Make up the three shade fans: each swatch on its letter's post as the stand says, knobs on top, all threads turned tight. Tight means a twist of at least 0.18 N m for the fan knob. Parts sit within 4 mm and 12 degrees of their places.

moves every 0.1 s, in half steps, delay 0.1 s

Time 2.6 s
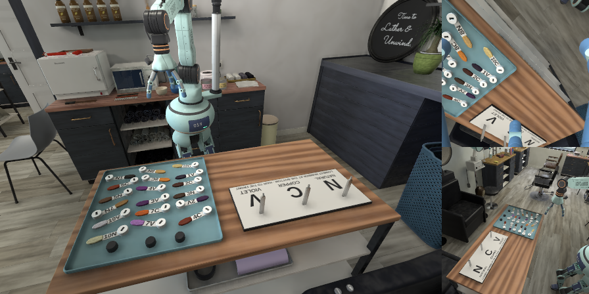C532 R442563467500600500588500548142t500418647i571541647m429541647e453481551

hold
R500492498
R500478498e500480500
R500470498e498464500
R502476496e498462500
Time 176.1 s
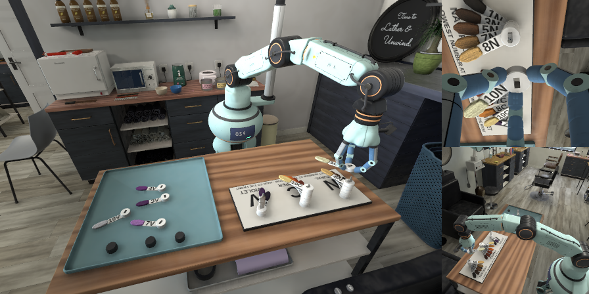C532 R597600380499600500464500407024t500481645i519511645m484510646e558528458

B500517500
B500513500
B500509500
hold
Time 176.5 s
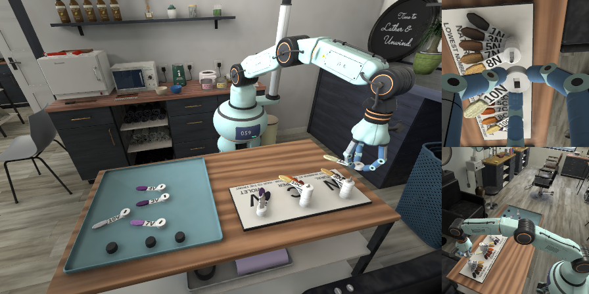C532 R603600382499600500464499407024t500481645i519511645m484510646e565528460

hold
hold
hold
hold
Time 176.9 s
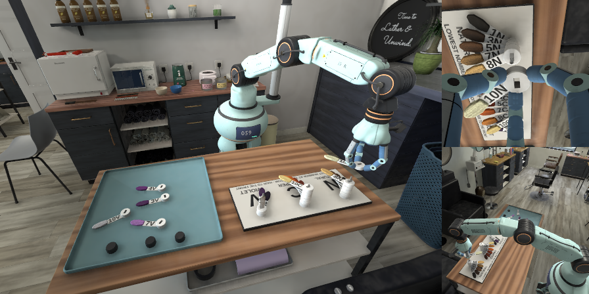C532 R603599382499600500464500407024t500481645i519511645m484510646e566528460

R500502502
R495516508500498500500
R491530511t500519490i474483482m527487481
R493536509
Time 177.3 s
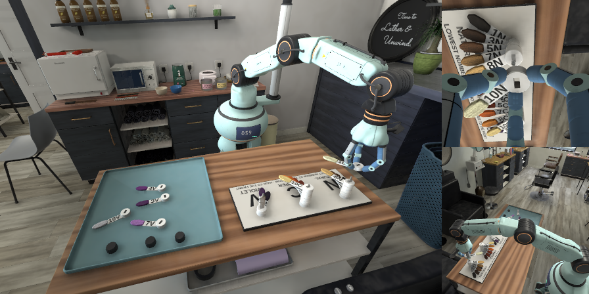C532 R603602383499600500464500407024t500481645i519511645m484510646e566527460

R498534504
R500530500
R500522500
R500516500
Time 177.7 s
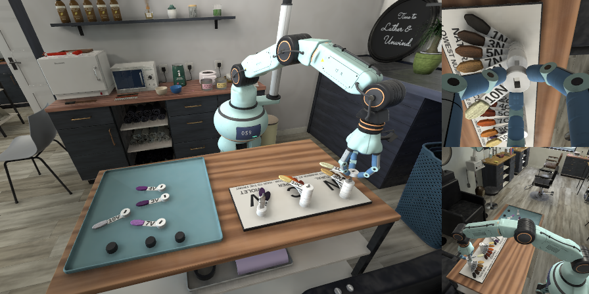C532 R602609384499600500465500406024t500481645i520510645m485510645e566527460

R500512500
R500514500i473485482m526486482
R500514500
R500514500
